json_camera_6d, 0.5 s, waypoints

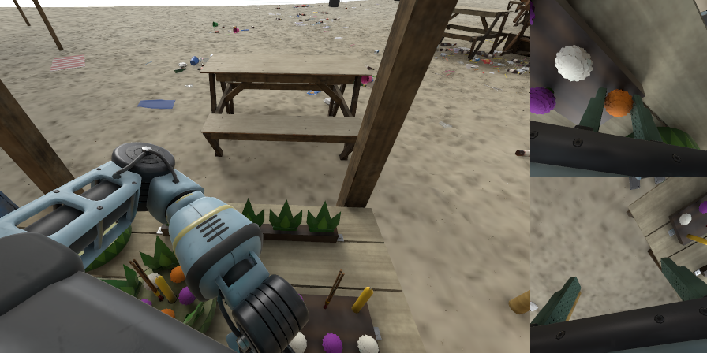R 398 160 171, 0 74 67, -92 -26 28, 110. L -6 308 432, -6 67 74, -85 36 -40, 33. Base. Head 23 42. Camera 569, 0 -74 -67
{"right": {"position": [0.398, 0.160, 0.171], "rotation": [-0.385, 0.620, -0.684, -0.923, -0.259, 0.285], "gripper": 0.110}, "left": {"position": [-0.006, 0.308, 0.432], "rotation": [0.530, 0.648, -0.547, -0.846, 0.358, -0.396], "gripper": 0.033}, "base": [0.000, 0.000, 0.000], "head": [0.396, 0.734]}

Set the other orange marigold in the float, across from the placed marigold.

{"right": {"position": [0.398, 0.160, 0.172], "rotation": [-0.385, 0.620, -0.683, -0.923, -0.259, 0.285], "gripper": 0.110}, "left": {"position": [-0.014, 0.244, 0.399], "rotation": [0.531, 0.647, -0.546, -0.845, 0.359, -0.396], "gripper": 0.031}, "base": [0.000, 0.000, 0.000], "head": [0.396, 0.734]}
